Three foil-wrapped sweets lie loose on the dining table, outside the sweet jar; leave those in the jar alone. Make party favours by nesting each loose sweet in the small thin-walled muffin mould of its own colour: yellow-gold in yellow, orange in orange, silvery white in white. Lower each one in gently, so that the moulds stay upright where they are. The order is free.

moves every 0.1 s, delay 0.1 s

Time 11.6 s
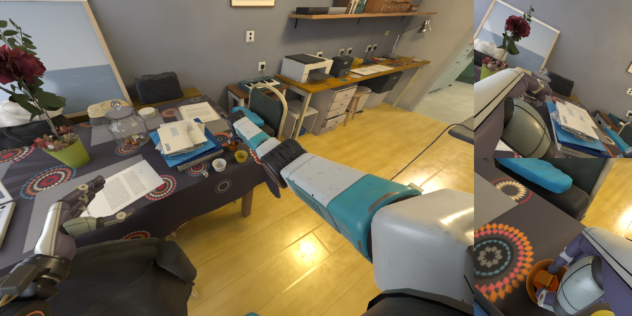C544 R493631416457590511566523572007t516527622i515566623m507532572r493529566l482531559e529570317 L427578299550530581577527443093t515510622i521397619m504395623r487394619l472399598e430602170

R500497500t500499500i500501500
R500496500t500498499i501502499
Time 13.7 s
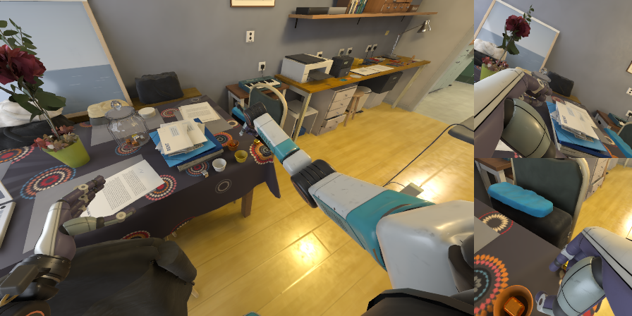C544 R511615414452584526567516572016t515523622i515572623m506536586r492531578l482532570e552583309 L427578299550530581577527443093t515510622i521397619m504395623r487394619l472399598e429601170

R547510493514503507500
R541510494513503507500l500500501
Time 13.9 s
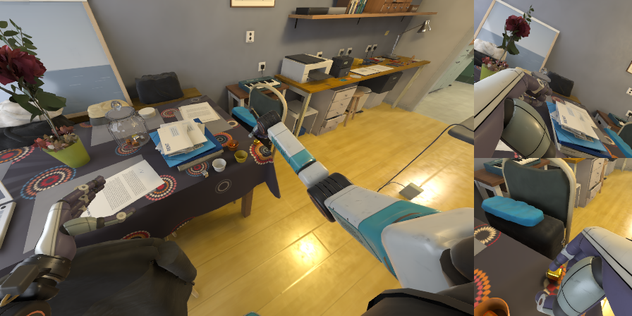C544 R522616413449578536568512572016t515523622i515572623m506536587r492531578l482532570e563588302 L427578299550530581577527443093t515510622i521397619m504395623r487394619l472398598e429601170

R533509495513503507500
R523507496510502505500
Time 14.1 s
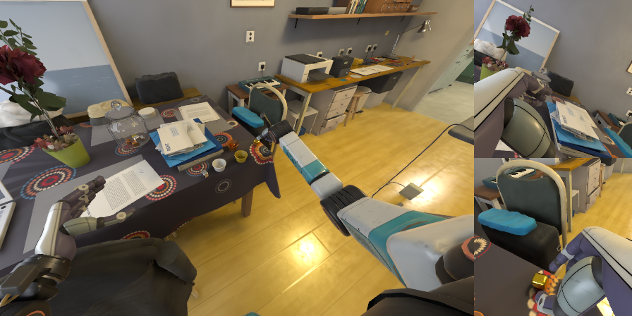C544 R531618412445571544569508572016t515523622i515572623m506536587r492531578l482532570e569592295 L427578299550530581577527443093t515510622i521397619m504395623r487394619l472399598e429601170

R515505497506501503500
R508501499503501501500
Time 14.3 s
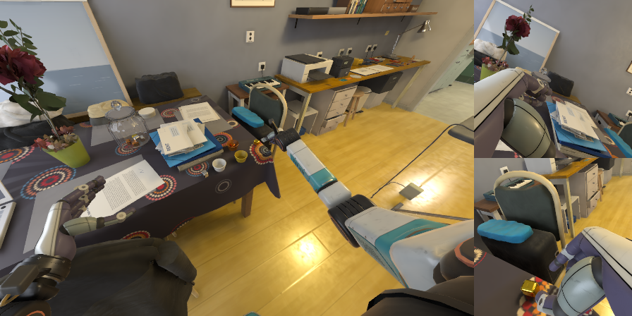C544 R537620411443565551570505571016t515523622i515572623m506536587r492531578l482532570e573594291 L427578299550530581577527443093t515510622i521397619m504395623r487394619l472398598e429601170

hold
hold
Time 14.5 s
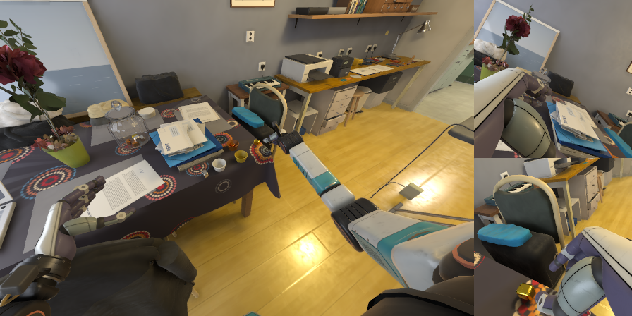C544 R539620411443563553570504571016t515523622i515572623m506536587r492531578l482532570e574594289 L427578299550530581577527443093t515510622i521397619m504395623r487394619l472399598e429601170

hold
hold
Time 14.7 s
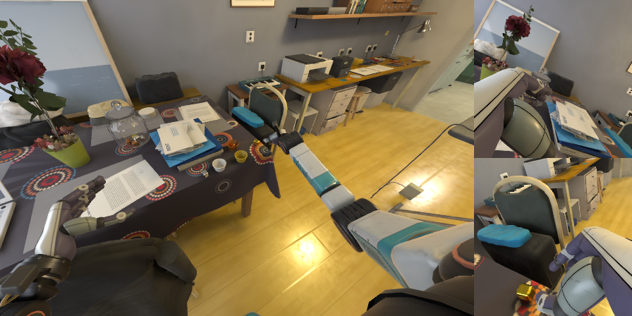C544 R539620411443563553570504571016t515523622i515572623m506536587r492531578l482532570e573594289 L427578299550530581577527443093t515510622i521397619m504395623r487394619l472399598e430601170

R500500500
R500501500
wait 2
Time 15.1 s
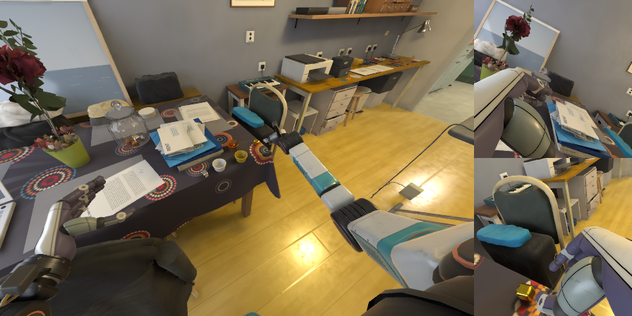C544 R539620411443563553570504571016t515523622i515572623m506536587r492531578l482532570e573594289 L427578299550530581577527443093t515510622i521397619m504395623r487394619l472398598e430601170

hold
R496503504t500497500i500503500
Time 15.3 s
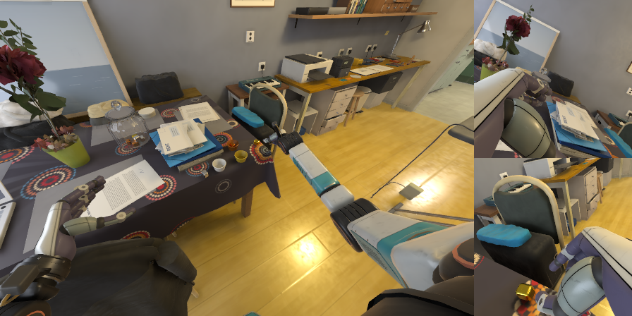C544 R539621411443563553570504571016t515523622i515572623m506536587r492531578l482532570e573595289 L427578299550530581577527443093t515510622i521397619m504395623r487394619l472398598e430601170

R491507509
R486512515500499501500
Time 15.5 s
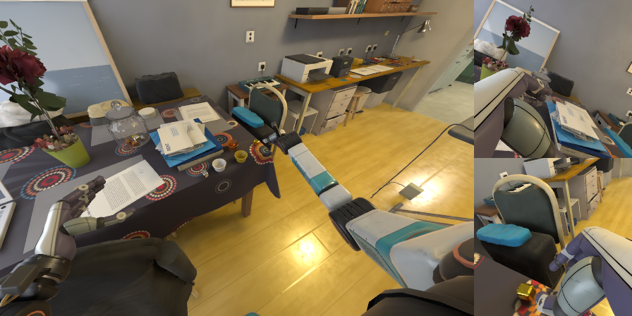C544 R538622412443563553570504571018t515522622i515573623m506536587r492531578l482532570e572595290 L427578299549530581577528443093t515510622i521397619m504395623r487394619l472399598e429602170

R485517517
R486519516501499500500
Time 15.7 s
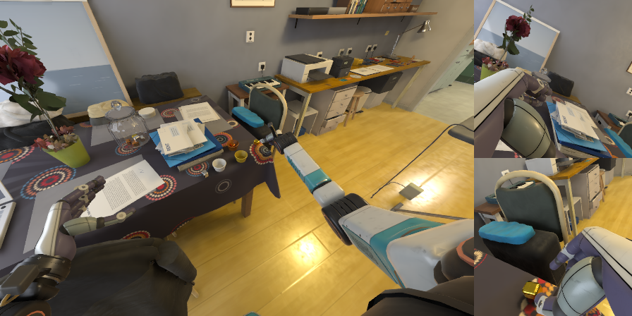C544 R535625416442563552570505571020t515520622i515575623m506536587r492531578l482532570e569594293 L427578299549530581577527443093t515510622i521397619m504395623r487394619l472399598e430601170

R487519514
R490516511
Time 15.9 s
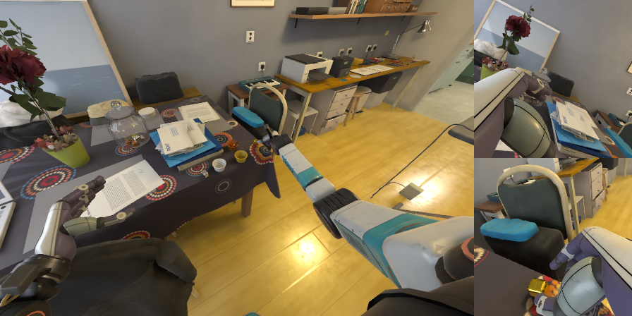C544 R531629419442563552569504572020t515520622i515575623m506536587r492531578l482532570e564593296 L427578299549530581577527443093t515510622i521397619m504395623r487394619l472399598e430602170

R493512508500500500500
R496509504
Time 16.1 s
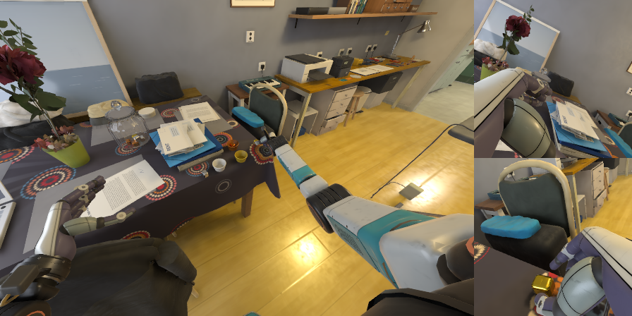C544 R529633422442563552569504572020t515520622i515575623m506536587r492531578l482532570e559592299 L427578299549530581577527443093t515510622i521397619m504395623r487394619l472398598e430602170

R497506503
hold
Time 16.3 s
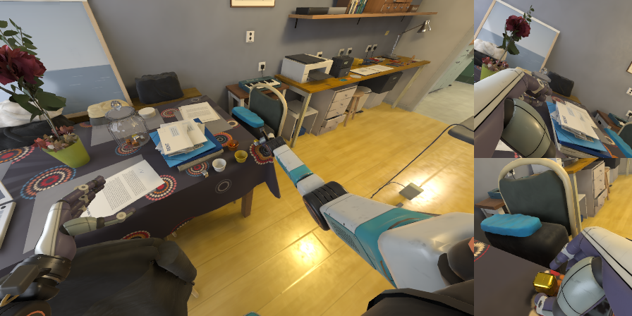C544 R529634422442563552569504572020t515520622i515575623m506536587r492531578l482532570e557591300 L427578299549530581577527443093t515510622i521397619m504395623r487394619l472399598e430602170

R500501500
hold
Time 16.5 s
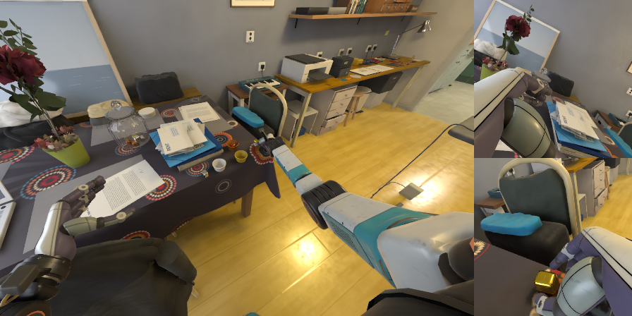C544 R528635423442563552569504572020t515520622i515575623m506536587r492531578l482532570e556591301 L427578299550530581577527443093t515510622i521397619m504395623r487394619l472399598e430602170

hold
R500499500
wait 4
R500499499t500504500i500499500
Rt500505500i500497500
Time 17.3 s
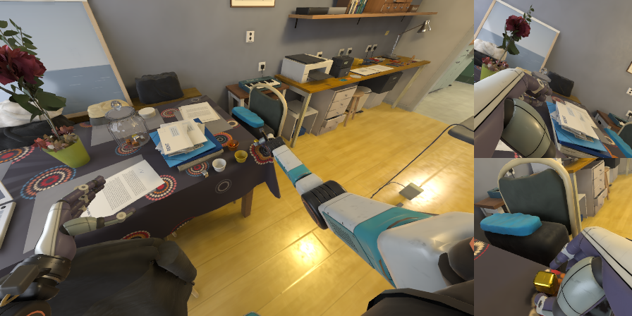C544 R528635423442563552569504572020t515520622i515575623m506536587r492531578l482532570e556591301 L427578299550530581577527443093t515510622i521397619m504395623r487394619l472399598e430601170

R501499500
Rt500504500
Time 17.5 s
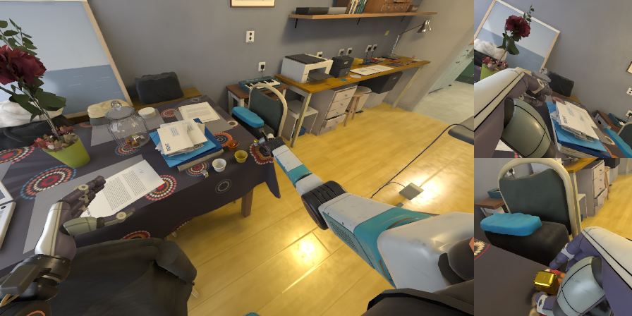C544 R528635423442563552569504572017t515523622i515574623m506536587r492531578l482532570e556591301 L427578299550530581577527443093t515510622i521397619m504395623r487394619l472398598e430601170

Rt500503500i500498500
Rt500503500
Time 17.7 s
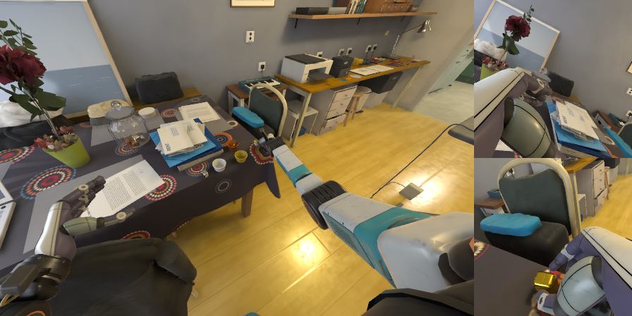C544 R529635423442563552569504572014t515525622i515572623m506536587r492531578l482532570e557591301 L427578299550530581577527443093t515510622i521397619m504395623r487394619l472398598e430601170

Rt500503500
Rt500503500
Rt500503500i500499500
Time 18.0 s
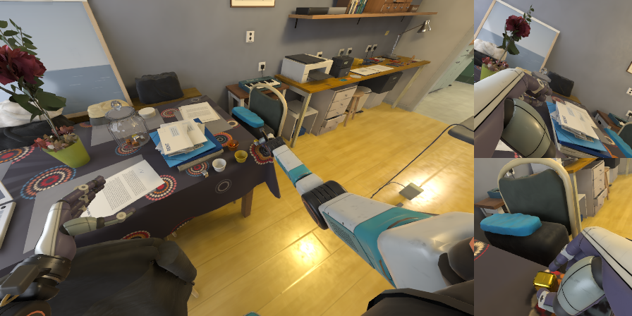C544 R529635423442563552569504572011t515528622i516571623m506536587r492531578l482532570e557591301 L427578299550530581577527443093t515510622i521397619m504395623r487394619l472399598e430601170

Rt500504500
hold
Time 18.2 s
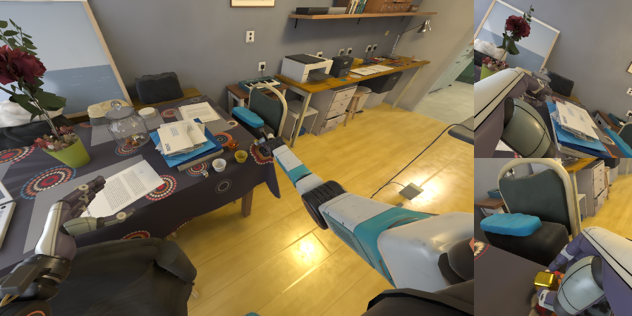C544 R529635423442563552569504572009t515529622i516571623m506536587r492531578l482532570e557591301 L427578299550530581577527443093t515510622i521397619m504395623r487394619l472399598e430601170

Rt500504500i500499500
Rt500504500
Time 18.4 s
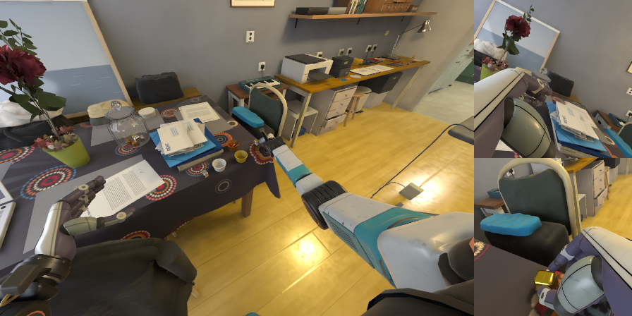C544 R529635423442563552569504572007t515531622i516570623m506536587r492531578l482532570e557591301 L427578299550530581577527443093t515510622i521397619m504395623r487394619l472399598e430601170

Rt500499500
Rt500502499
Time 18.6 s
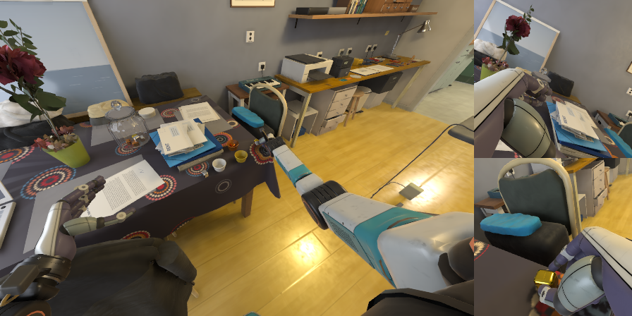C544 R529635423442563552569504572006t515533622i516570623m506536587r492531578l482532570e557591301 L427578299550530581577527443093t515510622i521397619m504395623r487394619l472399598e430601170

Rt500506497i500494499m500499496r500499497l501500497
R500496499m500498496r500499496l502499496
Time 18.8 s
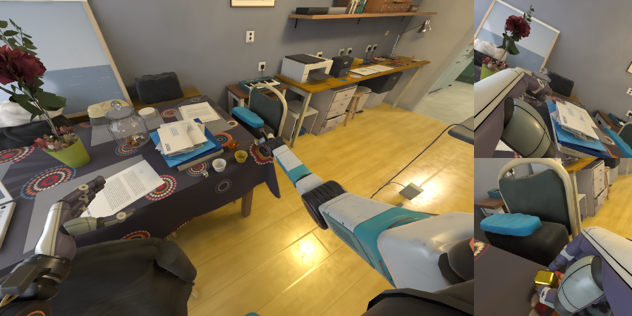C544 R529635423442563552569504572006t515532622i516570623m506536587r492531578l482532570e557591301 L427578299550530581577527443093t515510622i521397619m504395623r487394619l472398598e430601170

R499490499t500506498m500498496r500499496
R498482497m500498496r500499496l502499496e510500498
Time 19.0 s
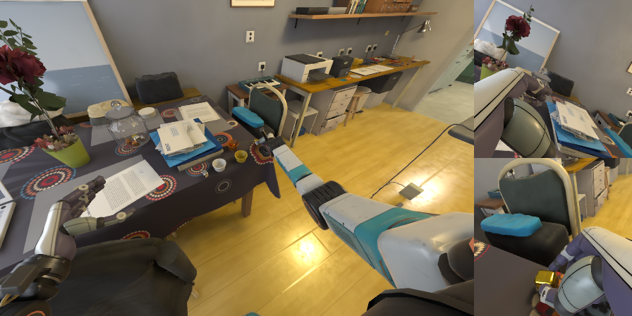C544 R528634422442563552569504572004t515534621i515569623m506535584r492530575l482531567e557591300 L427578299550530581577527443093t515510622i521397619m504395623r487394619l472398598e430601170

R497473494499499500500m500498496r500499496l501499496e514500496
R492469487498498500500t501505499m500499496r500499496e514503492
